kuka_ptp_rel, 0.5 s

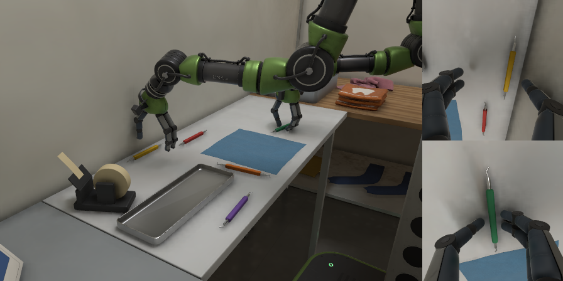R joints -33 -15 102 -31 -58 -128, 383 -80 16, 0 0 -100, -99 16 0, 27, tips 0 -23 145, 12 22 146, -12 22 146. L joints 20 10 82 14 -52 159, 575 377 58, 3 0 -100, 100 6 3, 101, tips 0 60 145, 12 -58 146, -12 -57 146. Torso joints 728. Base. Camera -139 1041 470, 56 -73 -39, -79 -61 1

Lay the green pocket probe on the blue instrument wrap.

R: PTP_REL {A1 0.05, A2 0.11, A3 -0.10, A4 0.07, A5 -0.01, A6 -0.08}
R: GRIP(28.8)
L: PTP_REL {A1 -0.05, A2 0.43, A3 -0.52, A4 0.15, A5 -0.48, A6 0.23}
L: GRIP(100.5)
